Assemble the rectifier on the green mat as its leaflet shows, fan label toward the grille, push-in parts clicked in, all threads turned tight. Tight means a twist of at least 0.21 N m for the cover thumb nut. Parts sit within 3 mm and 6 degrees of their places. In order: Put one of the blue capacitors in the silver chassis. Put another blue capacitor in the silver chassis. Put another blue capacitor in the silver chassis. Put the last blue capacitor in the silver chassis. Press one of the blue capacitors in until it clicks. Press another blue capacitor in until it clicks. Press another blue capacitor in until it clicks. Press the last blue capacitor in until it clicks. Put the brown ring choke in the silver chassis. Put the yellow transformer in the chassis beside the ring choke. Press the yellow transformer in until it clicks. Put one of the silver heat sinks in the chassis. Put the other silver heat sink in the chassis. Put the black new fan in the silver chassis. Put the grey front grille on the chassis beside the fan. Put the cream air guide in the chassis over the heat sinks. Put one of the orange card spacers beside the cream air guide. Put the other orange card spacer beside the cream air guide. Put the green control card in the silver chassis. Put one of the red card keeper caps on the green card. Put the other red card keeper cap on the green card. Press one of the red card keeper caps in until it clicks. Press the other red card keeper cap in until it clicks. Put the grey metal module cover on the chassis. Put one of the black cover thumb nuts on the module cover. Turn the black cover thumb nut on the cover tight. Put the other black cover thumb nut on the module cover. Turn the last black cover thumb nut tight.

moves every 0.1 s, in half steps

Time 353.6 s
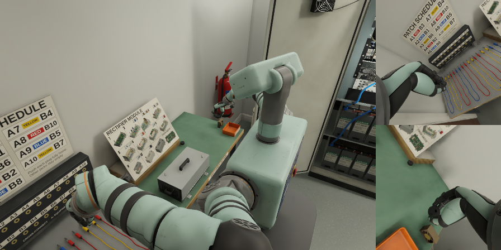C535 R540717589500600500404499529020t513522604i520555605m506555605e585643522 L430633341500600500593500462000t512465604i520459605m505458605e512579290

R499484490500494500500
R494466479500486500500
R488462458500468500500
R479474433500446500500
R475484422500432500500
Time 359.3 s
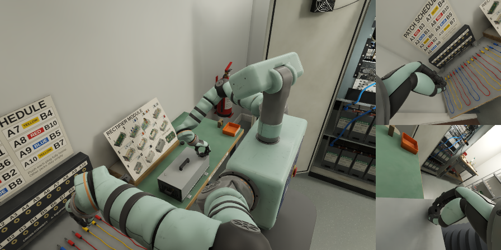C535 R510718496500600499597500522019t513523604i520555605m505554605e536627512 L430633340500600500593500462000t512465604i520459605m505458605e512579290

Re461452472
R502500499500502500500e459454466 Le498500501
R504500499500522500500e477474480
R504500501500548500500
R504500501500576500500
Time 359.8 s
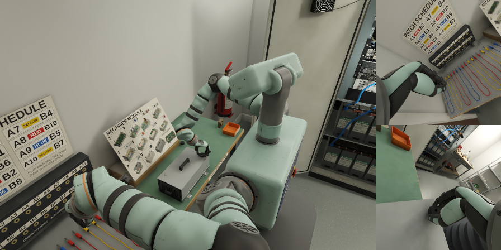C535 R510718496500600500600500505019t513523604i520555605m505554605e530619507 L430633340500600500593500462000t512465604i520459605m505458605e512579290

R504500501501598502500
R504500501501608502500
R504500499500612500500
R504500499498614501500
R504500499498612501500
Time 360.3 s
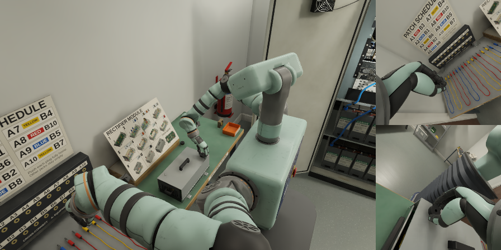C535 R510718496500600501567501426019t513523604i520555605m505554604e546625517 L430633340500600500593500462000t512465604i520459605m505458605e512579290

R504500499500612500500e584508530
R504500499500614500500
R504500499501614502500
R504500501501612502500
R504500501498612501500e558476506 Le500500500
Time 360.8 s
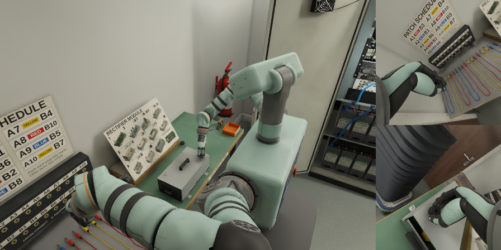C535 R510718496501600502459502409019t512523604i520554605m505554604e569624523 L430633340500600500593500462000t512465604i520459605m505458605e512579290

R502500499498614501500
R501500496498612501500
R499500496499612502500e449446488
R500500500501612502500
R502500501502612499500t506528489i499489496m500490496e481516499
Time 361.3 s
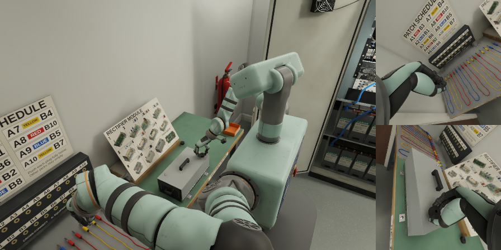C535 R509718496500600500402500482019t511522604i520553605m505553604e564612521 L431633341500600500593500462000t512465604i520459605m505458605e512579290

R502500499502612499500e511560509
R504500499499612498500e504574507
R504500501499612498500
R502500499500612500500
R501500498500590500500t505525490i497486496e457548490
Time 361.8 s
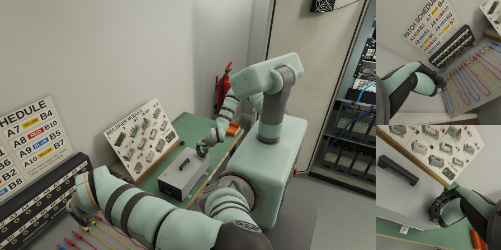C535 R510718496501600500444501583019t512523604i521554605m505554605e559628522 L431633340500600500593500462000t512465604i520459605m505458605e512579290

R501500498500558500500
R501500496500540500500e505558494
R501500498500534500500e549604496
R504500501500522500500t506525490i497486495m499487495e548588494
hold
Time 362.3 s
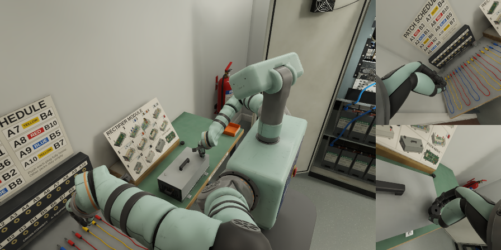C535 R510718496501600499480501598019t513523604i521555606m505554605e563645520 L431633341500600500593500462000t512465604i520459605m505458605e512579290

hold
Ri498485495m500490496
Rt503520494i498489497m500492497
Rt501507498i499496499m500497499
Rt500499500i500501500m500501500
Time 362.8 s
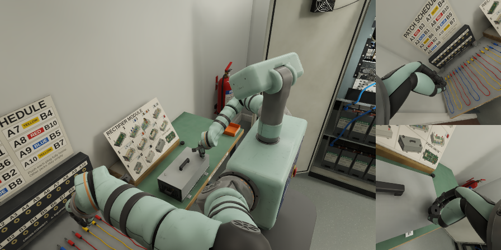C535 R510718496501600500480500598020t514522604i520556606m504554605e563646520 L430633340500600500593500462000t512465604i520459605m505458605e512579290

Rt500499500i500501500m500501500 Lm499501500
Rt500498500i500502500m500502500
Rt500498500i500502500m500502500
Rt500495500i500506500m500506500 Lm500501499
Rt499495500m501507500
hold
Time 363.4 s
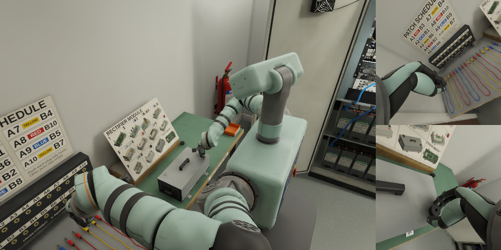C535 R510719496501600500481501598032t514517604i520562606m504561605e564646520 L430633340500600500593500462000t512465604i520459605m504458605e512579290

hold
R502498499500496500500
R502496499500472500500
R502496499501444502500
R502496499499418502500 Lt501497499
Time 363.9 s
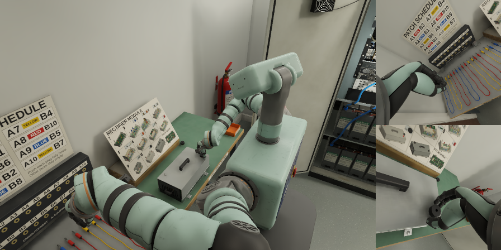C535 R510719496501600500460500592035t513516604i520564606m505563605e568645521 L430633340500600500593500462000t512465604i520459605m505458605e512579290

R502496501498398501500e569444515
R504496501498388501500 Lm501502500
R504496499498386501500
R502496499498386501500e528438502 Lm500502499
R500496500496386501500
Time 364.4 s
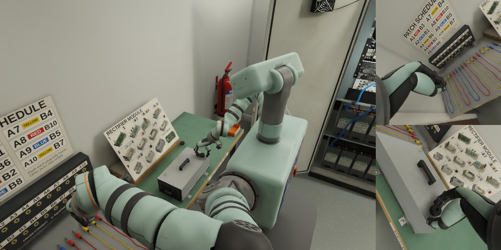C535 R510719496502600501403502524035t513516604i520564606m505563605e582629524 L431633340500600500593500462000t513465604i520459605m506459605e512579290

R499496498496388501500
R496494499497388503500
R495492506499390502500e361420474
R496490507500390500500e390458472
R502494501499388496500e428500481
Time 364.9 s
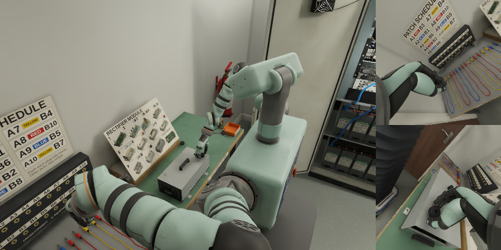C535 R509718496499600500440499420035t513516604i520564606m505563605e557611520 L430633340500600500593500462000t513465604i520459605m505459605e512579290

R504498501501386496500e451526489 Lt500496499
R505500503501388498500e460542493
R503498503502388499500e457542490
R501498502502388499500
R500498500501388498500e433516470 Le499502498
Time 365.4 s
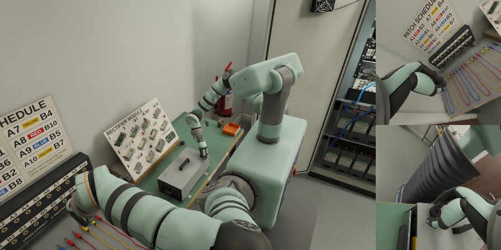C535 R510718496500600500532500405035t513516604i520564606m505563605e544619516 L431633341500600500593500462000t513465604i520459605m505459605e512579290

R498496499501390498500
R497496497500388500500e441500463
R499496496500388500500
R501496498500388500500e452486464
R502496499502388499500e461482468
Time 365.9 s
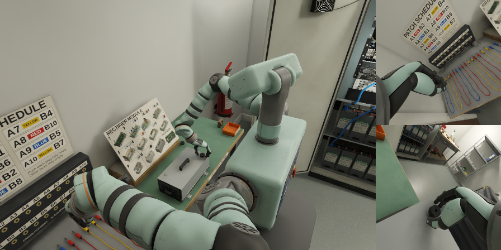C535 R510718496500600500600500492035t513516604i520564606m505563605e530618507 L430633340500600500593500462000t513465604i520459605m505459605e512580289

R502498499502392499500e471480473
R501498498500406500500e482486482
R499496498500428500500
R502498499500462500500
R502498499500488500500
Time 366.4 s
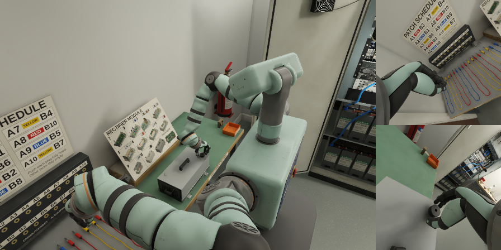C535 R509718496501600500579499562035t513516604i520564606m505563605e525614502 L430633340500600500593500462000t513465604i520459605m505459605e512579289

hold
hold
Rt500502500i500495499m500498500
Rt500504500i500493499m500495500
Rt500504501
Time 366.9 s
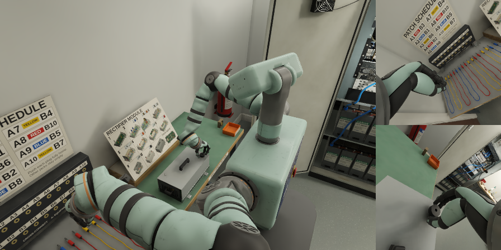C535 R509718496501600500578499562029t513518604i520558605m505560605e525614502 L430633340500600500593500462000t513465604i520459605m505459605e512579289

Rt500503500i500495500m500495500
Rt500503500i499496500m500495500
Rt500504500i499501500m500495500
Rm501500500
Ri500497499m500498499
Rt501513496i499491498m500492497
Rt502523492i499486497m499487495
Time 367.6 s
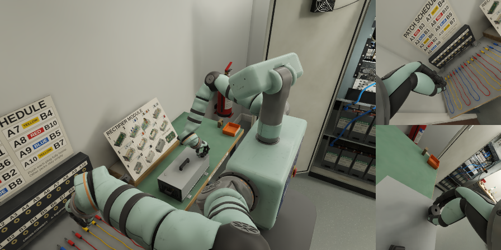C535 R509718496501600500578499562021t513522604i520556605m505556605e525614502 L430633340500600500593500462000t513465604i520459605m505459605e512579289

R502498501501504502500t502526490i498486496m499486494
R502498501501526502500t501523492
R502498499500554500500t501518494i498490497m500489496
R502498499500580500500
R504498501500598500500t501519493
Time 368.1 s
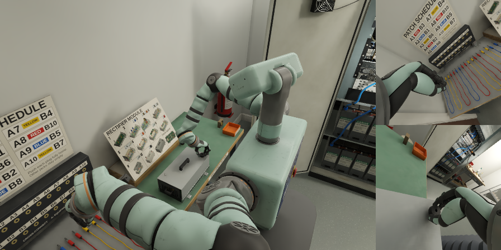C535 R509718496500600501596499529019t513523604i520555605m505555605e528618505 L430633340500600500593500462000t513465604i520459605m505459605e512579289

R504498499500606500500t502522492i498488496m500487495
R502498499501606502500t502525490i498487496m500486494
R502498499501606502500t503526490
R504498501500606500500t502523491i498488496m499487494
R504498501500606500500t502526490i498487496m499486494
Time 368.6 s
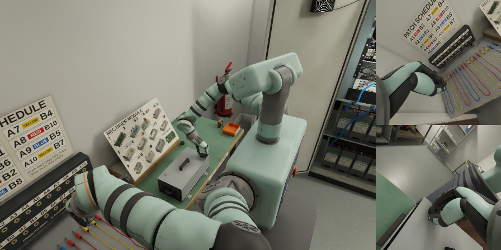C535 R510718496501600501575500434019t513523604i520554605m505555605e542626515 L430633340500600500593500462000t513465604i520459605m505459605e512579289

R502498499501606502500
R502498499501606502500
R504498499501606502500e584498523
R504498499501606502500
R502498499501606502500
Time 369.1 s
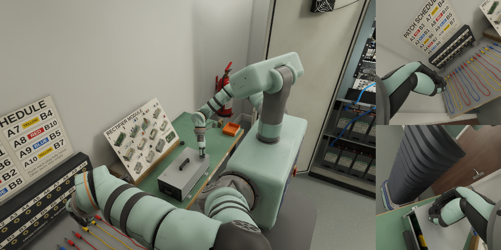C535 R510718496501600500483501401019t512523604i520554605m505555605e564627523 L430633340500600500593500462000t513465604i520459605m505459605e512579289

R502498499501606502500
R504500499500606500500
R501500498500604500500t504526489
R500498494501602502500e431418485
R499496496499602502500
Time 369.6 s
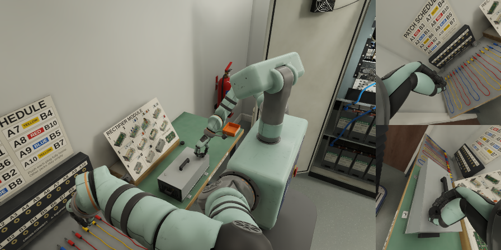C535 R509718495500600498408499462019t511522604i520552605m505554605e568614522 L431633341500600500593500462000t513465604i520459605m505459605e512579289

R501496502502606499500t507528489e449478488
R502498499504606499500e490526503
R504498499503606497500e512558511
R504498499501606498500e504576507
R506498498501602498500e484572501
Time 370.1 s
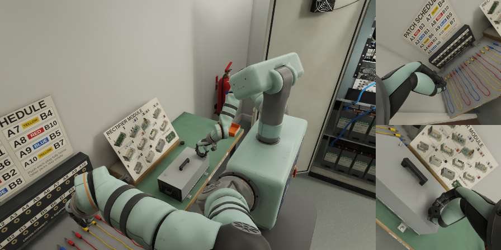C535 R509718496500600499419500559019t514522604i520553605m505554605e563622522 L430633340500600500593500462000t513465604i520459605m505459605e512579289

R503498497501580498500
R503498495502556499500t501527489i498487495
R503498497502544499500t500524491i498488496m499489495
R503498495500542500500t500525491m499488495
R500500492500540500500t500524491i498489496m500489495e518574497
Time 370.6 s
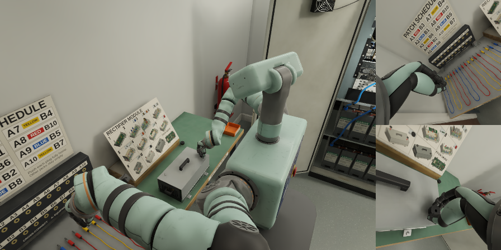C535 R509718496500600500465500594019t515523604i520554605m504554605e556631520 L430633340500600500593500462000t513465604i520459605m505459605e512579289

R498500492500536500500t500519494i499490497m500490496e572644491
R500498494499532502500t502521493i498488496m500487495e596686464
R498496494501530502500t504523491i498487495m500484493e591708419
R499496496501530502500t505524490i498486495m500483493e570710369
R504498501502530501500t506524490e544666358
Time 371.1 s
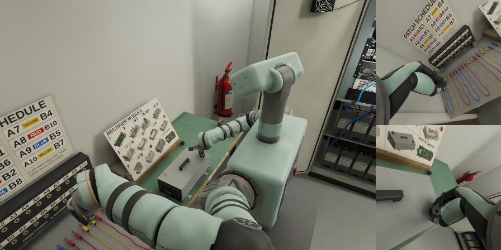C535 R509718496500600499496501600018t511524604i520554605m505556606e576679505 L431632341500600500593500462000t513465604i520459605m505459605e512579289

R506502500502522499500
R504500499t504526490i497488496m499485494
hold
hold
hold
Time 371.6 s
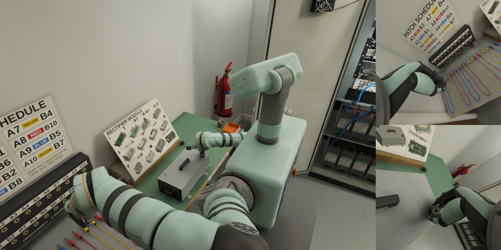C535 R509718496500600499506500600018t515523604i520554605m504554605e578690492 L430633340500600500593500462000t513465604i520459605m505459605e512579289

hold
Rt500517494i499491497m500492496
Rt499504499i500498499m500498499
Rt499499500i500501500m500501500
Rt500499500i500501500m500501500
R502500499t500499500i500502500m500502500
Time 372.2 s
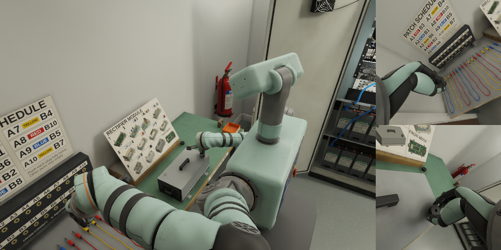C535 R510718496500600500506500600022t516521604i520556605m504556605e579690493 L430633340500600500593500462000t513465604i520459605m505459605e512579289

Rt499498500i500502500m500502500
Rt499494500i499507500m500507500
Rt498493500i500506500m501506500
Rt498496500i500504500
Rt498499500
